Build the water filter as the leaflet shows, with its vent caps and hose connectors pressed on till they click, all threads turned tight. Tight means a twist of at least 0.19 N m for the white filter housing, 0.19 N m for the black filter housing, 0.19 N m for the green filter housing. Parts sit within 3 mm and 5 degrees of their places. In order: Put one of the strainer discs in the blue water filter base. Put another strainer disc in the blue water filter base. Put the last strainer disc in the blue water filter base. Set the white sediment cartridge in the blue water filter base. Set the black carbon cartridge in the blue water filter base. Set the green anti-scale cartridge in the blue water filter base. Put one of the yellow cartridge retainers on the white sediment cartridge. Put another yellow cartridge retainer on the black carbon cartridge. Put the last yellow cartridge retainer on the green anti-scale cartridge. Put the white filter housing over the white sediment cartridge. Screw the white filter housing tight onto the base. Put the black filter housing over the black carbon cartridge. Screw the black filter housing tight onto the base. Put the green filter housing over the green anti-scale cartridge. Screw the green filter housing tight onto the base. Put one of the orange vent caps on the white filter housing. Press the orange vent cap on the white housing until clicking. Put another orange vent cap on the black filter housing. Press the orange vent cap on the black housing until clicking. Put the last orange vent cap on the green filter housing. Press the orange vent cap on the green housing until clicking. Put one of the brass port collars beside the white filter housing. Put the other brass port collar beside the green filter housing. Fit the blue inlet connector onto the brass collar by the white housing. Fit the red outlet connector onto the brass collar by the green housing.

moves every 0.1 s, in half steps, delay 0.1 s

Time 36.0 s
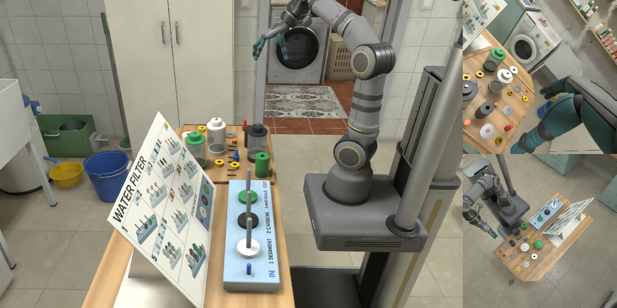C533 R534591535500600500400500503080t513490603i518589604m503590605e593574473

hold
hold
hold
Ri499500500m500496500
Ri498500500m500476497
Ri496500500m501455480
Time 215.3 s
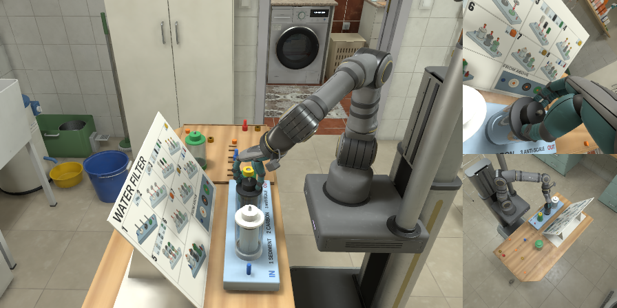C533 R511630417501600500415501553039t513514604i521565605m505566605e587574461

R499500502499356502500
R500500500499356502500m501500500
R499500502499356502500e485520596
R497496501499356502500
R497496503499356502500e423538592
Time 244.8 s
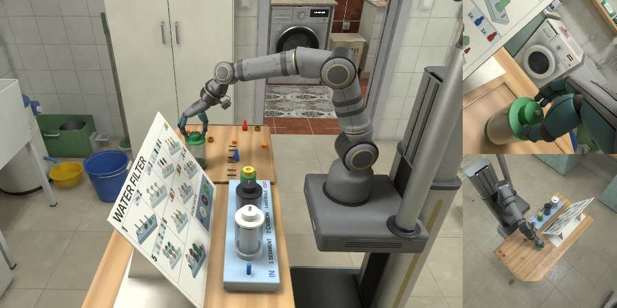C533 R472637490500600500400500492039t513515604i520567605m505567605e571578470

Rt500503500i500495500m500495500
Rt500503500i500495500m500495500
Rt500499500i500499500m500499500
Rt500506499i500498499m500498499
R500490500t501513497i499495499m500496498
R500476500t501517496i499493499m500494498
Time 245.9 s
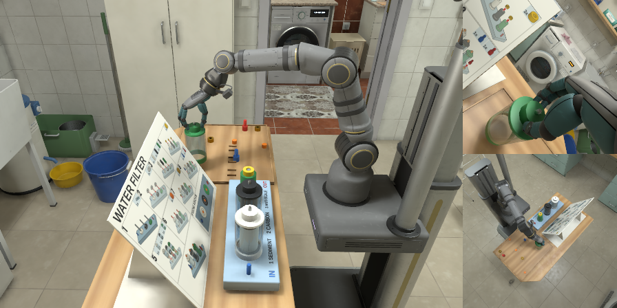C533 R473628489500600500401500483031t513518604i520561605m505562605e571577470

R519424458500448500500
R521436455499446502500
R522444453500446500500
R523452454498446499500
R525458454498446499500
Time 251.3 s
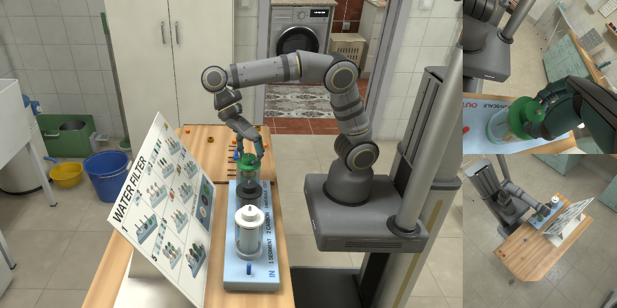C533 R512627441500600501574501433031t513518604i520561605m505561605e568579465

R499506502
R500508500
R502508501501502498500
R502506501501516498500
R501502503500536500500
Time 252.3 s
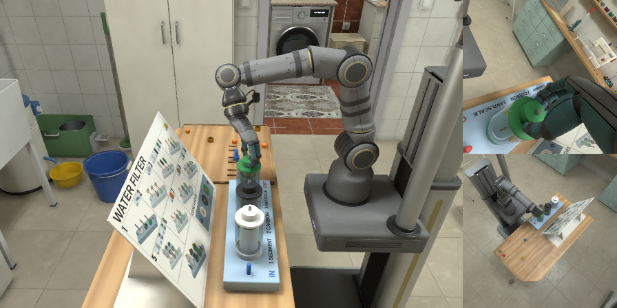C533 R512629441501600502529501404031t512518604i520561605m505561605e577576467

R501500503500646500500
R501500503500646500500
R501500503500646500500
R501498503499646502500
R502498501499646502500
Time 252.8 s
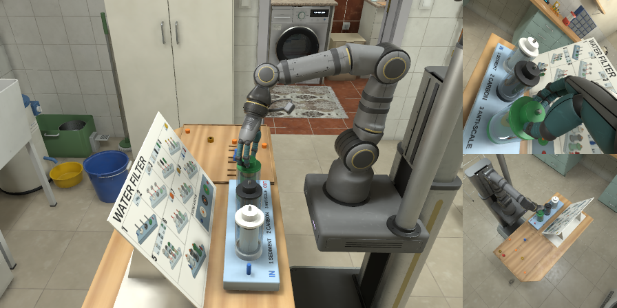C533 R513629441503600500431502428031t512519604i520562605m505562605e605575468

R502498501499646502500e583528430
R500498500499646502500
R500500500502646501500t504515496
R500500500503646499500e505522403
R500500500503648499500e471508429
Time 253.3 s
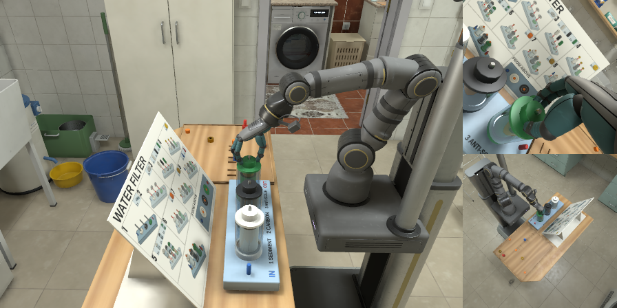C533 R513629441501600498400501505031t513519604i520562605m505562605e616579457

R500500500502648501500
R498498499502648501500
R498498499502648501500
R498496499502648501500e398520416
R498496499502644501500
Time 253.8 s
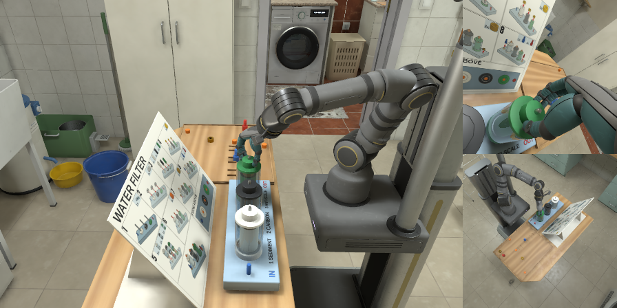C533 R513630441500600498447501585031t514519604i520562605m505562605e607580443

R498498499500626500500
R499500502501602498500
R499498502498568499500
R499498502
hold
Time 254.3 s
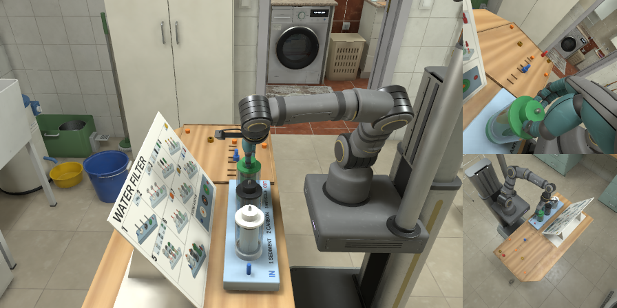C533 R512630441499600500516501599031t514519604i520562605m505562605e589587429

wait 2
Rt500515497
Rt500511498i499493499m500494499
R499498502500498500500t500504500i500498500m500498500
R499498502500494500500t501500500i500501500m500501500
R499500502501476498500t500499500i500501500m500501500
R498500504502452496500t500498500i500502500m500502500
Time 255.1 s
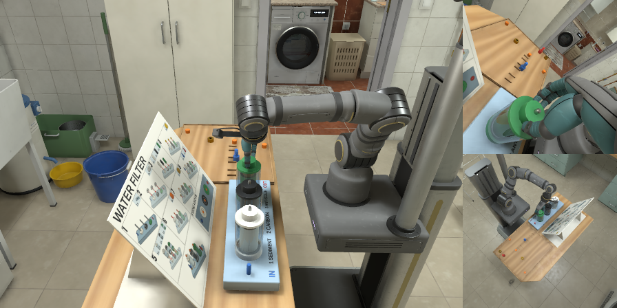C533 R512630441498600500518501598033t514518605i520564605m505563605e588588428

R500500504502418496500t500498500i500502500m500502500
R500500504501390498500i500502500m500502500
R501502503500372500500i500501500
R499504502500362500500t500498500i500499500
R497504501500358500500i500499500
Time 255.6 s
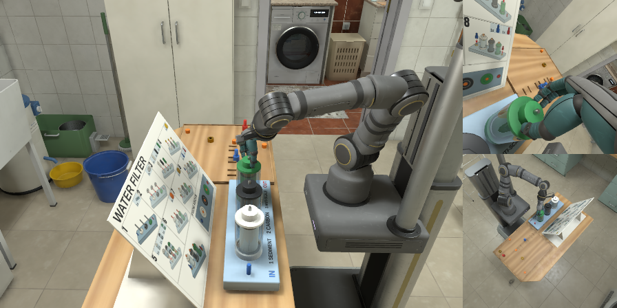C533 R513629441500600499461500592038t514515605i520566605m505566605e599581438

R498504499502356501500m500499500
R500500500502356501500t499499500
R499500502499356502500
R499498502499356502500
R497500503499356502500
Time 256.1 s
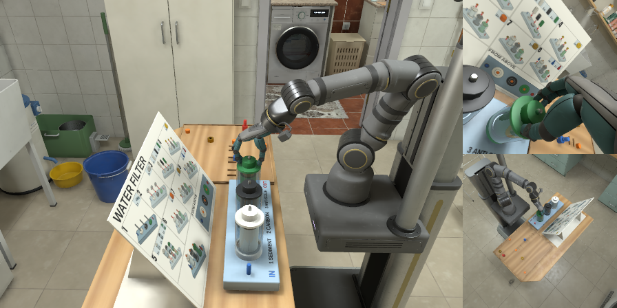C533 R513630441501600500403501522039t514514605i520565605m505565605e614578455

R497500503499356502500
R497500503501356503500
R497500503499356502500
R497500503499356502500
R497500503499354502500
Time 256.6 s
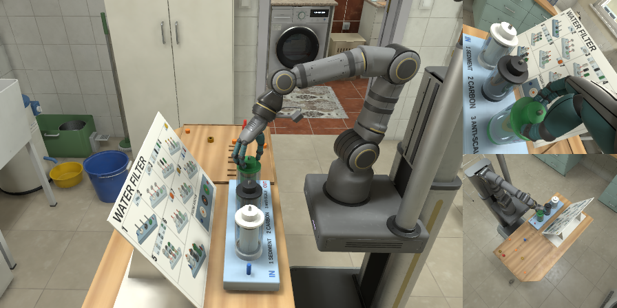C533 R513630441501600500424501435039t513514605i520565605m505565606e608576472

R495498502498354504500
R497498503498354504500
R497498503497354501500
R497500501497356501500
R497500501498358499500t499503500i500497500m500497500
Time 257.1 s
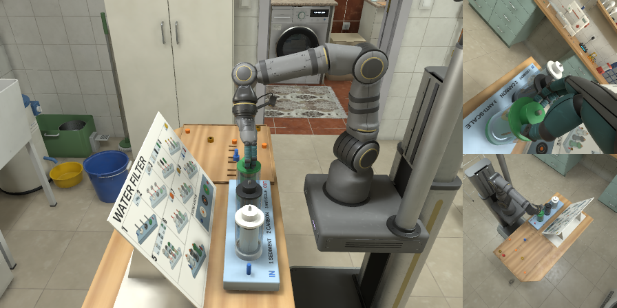C533 R513630441500600501509501400039t513514605i520565605m505565606e587574469

R499500502498376499500t500505499m500497499
R501500503498402499500t501520495i499491498m500491497
R502500501498456499500t503534488i498483496m499484494
R502500501500510500500t504543479i497478493m499479491
R502500501500566500500t503541480m499480492
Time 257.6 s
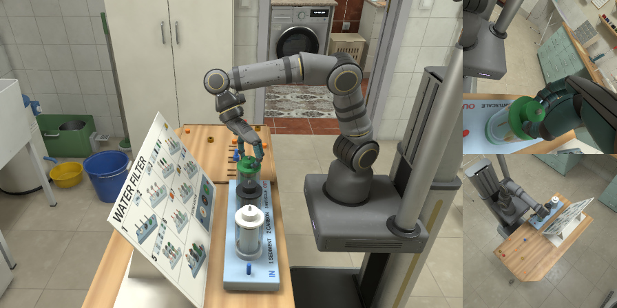C533 R512630441500600500567500426029t514519604i520561605m505561604e570578462

R500500500500606500500t503539482i498480494m500481493
R501500498500632500500t502534487i499483496m501484495
R501500498500642500500t501527491i499487497m501487496
R500500500498644499500t500519495i498491499m500491498
R500500500498644499500t501514497i498495499m500494499
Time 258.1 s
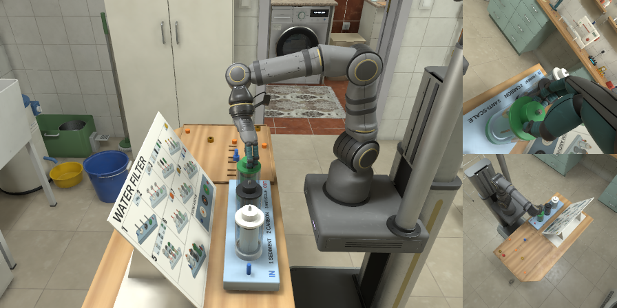C533 R512630441500600501505501400030t512518604i521560605m505561605e583574467

R497500501498644499500t502510498i498497499m500495499
R497502501500644500500t502508498i499498499m500496499
R497500501499646502500t502506499i499498499m500497499e603516490
R499500502499646502500t502507499i499497500m500496499
R497500501499646502500t502514497i499493499m500492498
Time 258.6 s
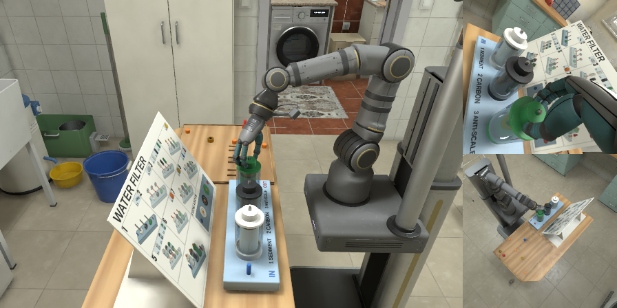C533 R513630441501600501422501437032t512517604i520562605m505562605e605575474

R497500501499644502500t503523494i498488498m500487497
R497500501499644502500t503529490i498485496m500484495
R499500502501644503500t503527491m500485495e497512400
R499502502502646501500t503523493i498488497m500488496
R499502502502646501500t502519495i498490498m500490497
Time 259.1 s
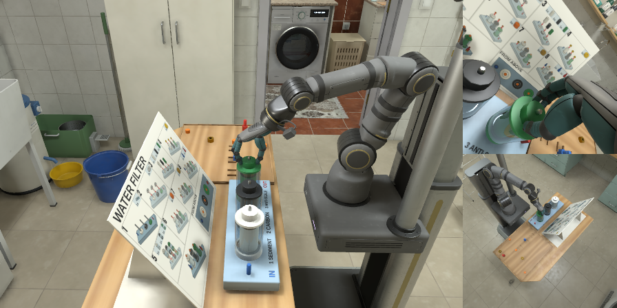C533 R513630441501600500403501525030t513519604i521561605m505562605e614578459

R499502502500644500500t502515496i498492498m500491497e416496438
R498500504499642502500t501510498i499495499m500494499
R499498502499638502500t500508498i499496499m500495499e397504446
R501498503499632502500i499495499
R501500503499620502500t500512498i499494499m500493498
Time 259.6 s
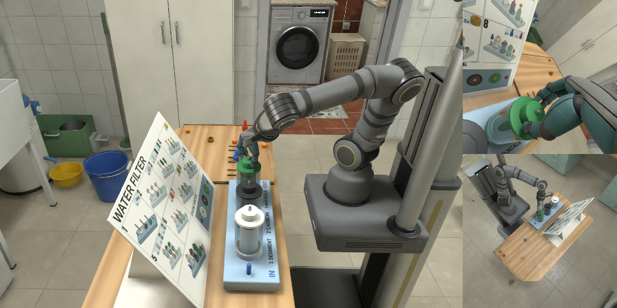C533 R512630441500600500462500593032t514518604i520562605m505562605e600578447

R501500503498604499500t501518496i498491498m500491497
R499502502498576499500t501521494i498490498m499489496
R499500502499546497500m499490497
Rt501520495
Rt501518495i499491498m500491497
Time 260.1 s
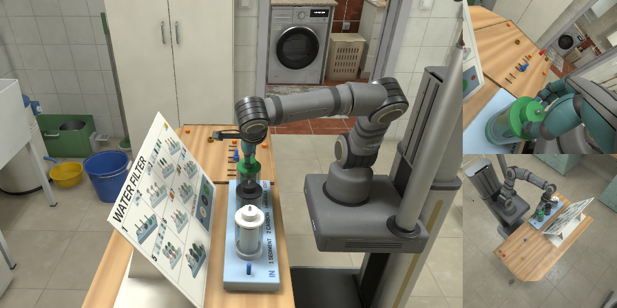C533 R512630441500600501518499598030t514518604i520561605m505561605e587584433

hold
Rt501516496i499493499m500492498
Rt500514497m500493498
Rt500507499i499497499m500497499
R501500503497496501500t500499500i500500499m500499500
R502500501497482501500i500501500m500501500
R502498501497460501500t500499500i500502500m500502500
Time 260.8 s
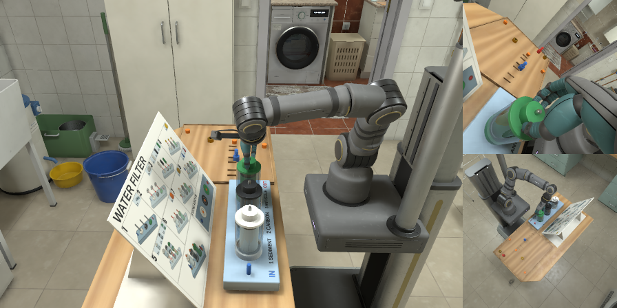C533 R512630441500600500519500598033t514516604i521562605m505562605e586585432

R502498501500432500500t500499500i500502501m500502500e547462565
R501498503500404500500t499498500i500503500m500503500e563456588
R499502502500382500500m500502500e584466580
R497504501500368500500t499498500i500501500m500501500e600482565
R497504501500360500500
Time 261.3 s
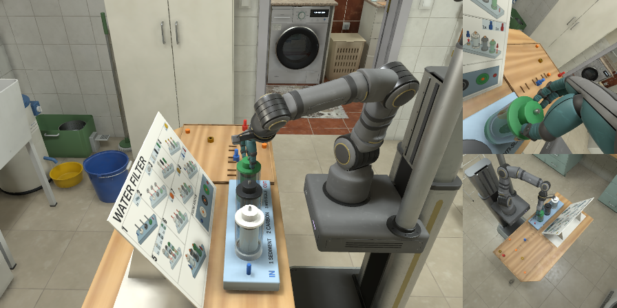C533 R513630441500600499469501595038t514514604i521565605m505565605e595579443

R500500500500358500500i499500500
R499498502500356500500
R499498502499356502500m501500500
R499498502499356502500
R498498504499356502500
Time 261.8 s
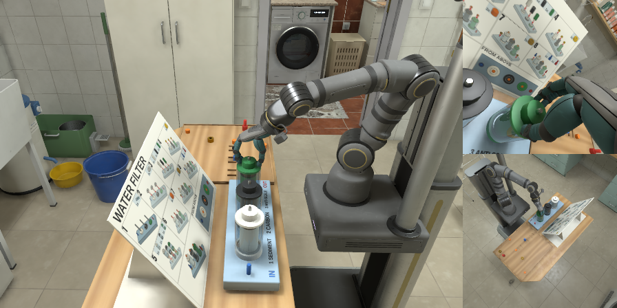C533 R513630441501600500405501531039t513513605i520565605m505565605e612578454

R497498503499356502500
R497500503499356502500
R497500503499356502500
R497500503499356502500
R497500503498354504500
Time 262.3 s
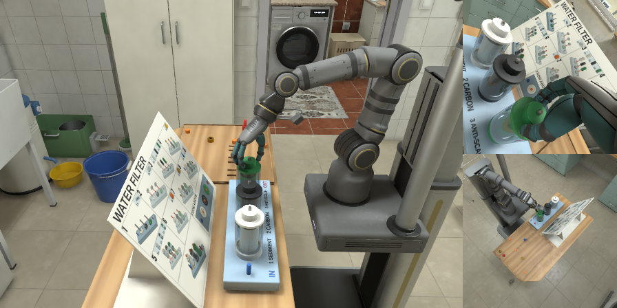C533 R513630441502600500418502442039t513513605i520565605m506566605e610576472

R497500503498354504500
R497500503498354504500
R497498503498354504500
R497500501497354501500
R497500501498356499500
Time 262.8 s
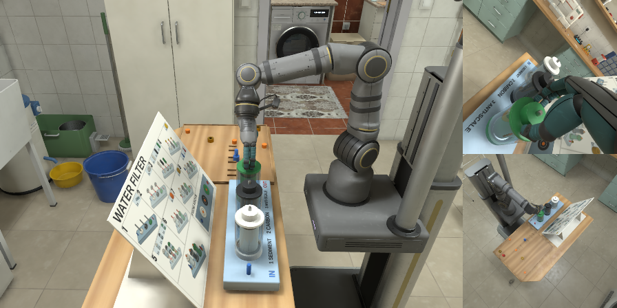C533 R513630441500600501499501400039t513513605i520565605m506565605e589574470

R499500502498366499500t500505500i500495500m500495500
R499500502498386499500
Rt500501500i500498500m500498500
R500500500498482499500t500513497i500496499m499496498
R499500502500540500500t501530490i499487497m499488495
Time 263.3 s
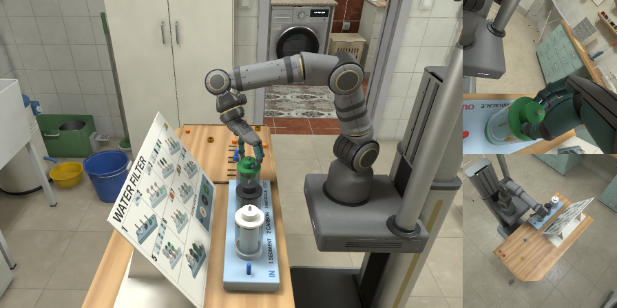C533 R512630441500600500568500427034t514515605i520562605m506562605e571578461

R501500503500588500500t503542481i498480494m499481492
R502498501500620500500t504539482i498482494m500483493
R500498500500638500500t504536485i498482495m500482494
R500498500500644500500t504531488i498485496m500485495
R500500500498644499500t504524493i498489498m499488497
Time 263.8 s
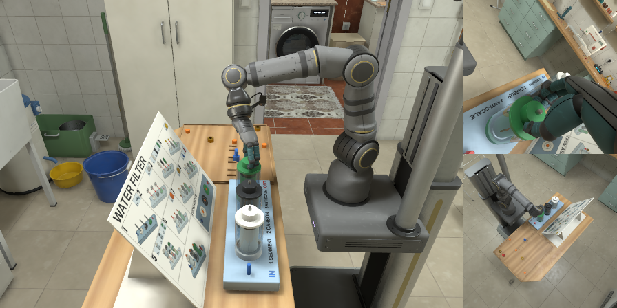C533 R512630441500600501515501401029t512519604i521560605m506561604e581575466

R500500500498644499500t503517496i498493499m499492498
R500500500498644499500t503513497i498495499m499494499e618510525
R500500500500644500500t503509498i499496499m500496499
R500500500499644502500t503507499i499497500m500497500
R500500500501644503500m500496499
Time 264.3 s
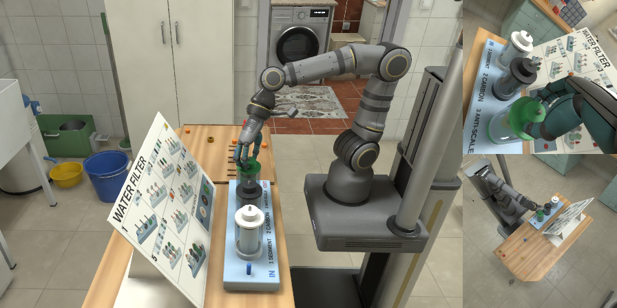C533 R513631441502600500429501430031t512518604i520561605m505562605e603575474

R499500502501644503500t503511498i499494499m500493498
R499500502502644501500t503517496i499490498m500490497
R497500501502646501500
R499500502502646501500t503515497m500491498e484510400
R499500502502646501500t503514497i498491498
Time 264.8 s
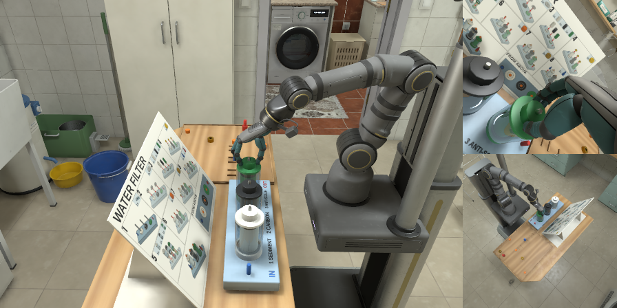C533 R513631441501600500401501516031t513519604i520562605m505562605e614577461

R499500502502646501500t503513497i498492498m500492498
R499500502502644501500t502512497i498493498m500493498e404494450
R499500502502640501500t502511498e394496458
R499498502501632503500t502513497i499492498m500492498
R501496503500624500500t502518495i499489498m500490497
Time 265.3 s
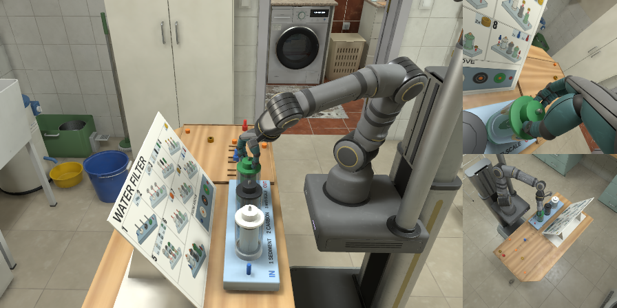C533 R512631441500600500454500589031t514518604i520562605m505562605e602577448

R501498503500610500500t502520494m500489497
R499500502499592497500
R499500502499562497500t501519495m499490497
R499500502498534499500t500517496i498490498m499491498
Rt500515496i498491498m500492498
